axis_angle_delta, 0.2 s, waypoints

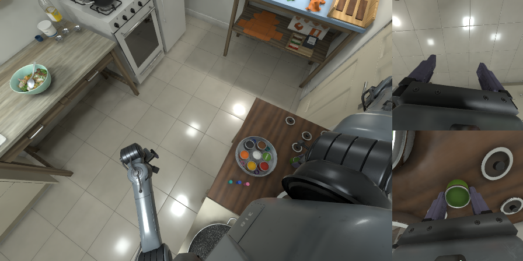R -113 -562 36, 0 0 -100, -5 -100 0, 53. L 462 33 149, 0 0 -100, 0 100 0, 94. Base. Camera 199 -40 940, 25 -26 -93, -72 -69 0

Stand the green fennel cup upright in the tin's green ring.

right position: 0.2 0.1 2.3; gripper: 4.7
left position: 0.0 0.0 0.0
base: 0.0 0.0 0.0
